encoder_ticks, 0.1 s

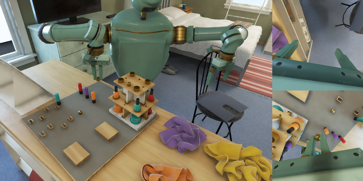R joints 123 53 -88 112 -119 127 20, 473 -244 198, 0 -1 -100, -7 -100 1, 16. L joints 132 67 -104 110 145 -120 106, 477 344 174, 0 0 -100, -38 92 0, 110. Torso joints 201. Camera 1190 -162 634, -81 11 -58, 10 99 5
3443,2652,1052,3326,691,3496,2271,16,3552,2805,866,3296,3695,684,3257,110,201

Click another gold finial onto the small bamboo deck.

3458,2565,1086,3278,702,3536,2395,0,3552,2805,866,3296,3695,684,3256,110,201
